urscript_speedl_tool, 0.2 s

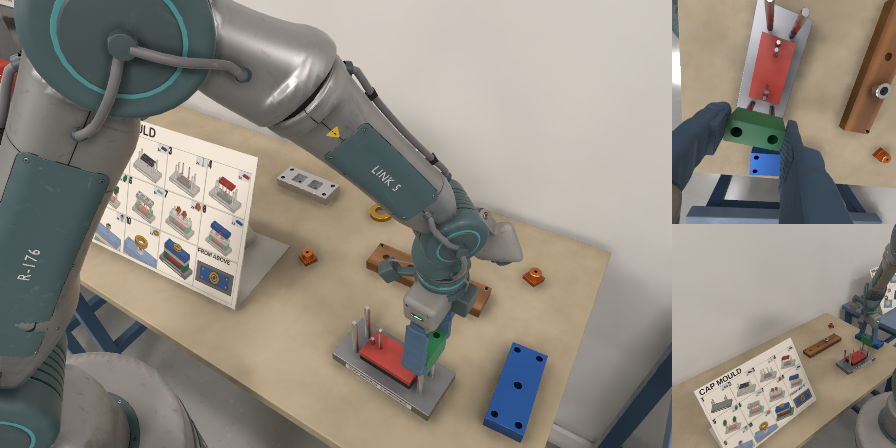R 117 629 418, 7 99 8, 61 -11 78, 58. Base. Camera 758, -4 69 72, 100 6 0

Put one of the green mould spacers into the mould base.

speedl(in_tool([0.005, 0.000, 0.005, 0.00, 0.00, 0.00]), a=5)
rq_move(117)
set_base([0.000, 0.000, 0.00])
